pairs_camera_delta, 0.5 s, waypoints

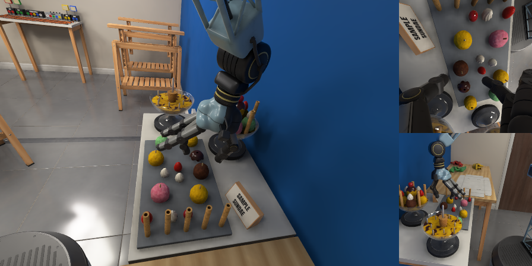R 12 58 533, -28 77 57, -96 -25 -14, 76, tips 0 -51 176, 30 122 159, 0 49 178, -30 123 158. Camera 462, 12 -80 -59

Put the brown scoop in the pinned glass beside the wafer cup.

position x=+4 y=+11 z=+4 rotation rx=-0.2 ry=+0.6 rz=+0.1 grip=+1 thumb thumb_x=+0 thumb_y=+0 thumb_z=+0 index index_x=+0 index_y=+4 index_z=-4 middle middle_x=+0 middle_y=+0 middle_z=+0 ring ring_x=+0 ring_y=+2 ring_z=-2
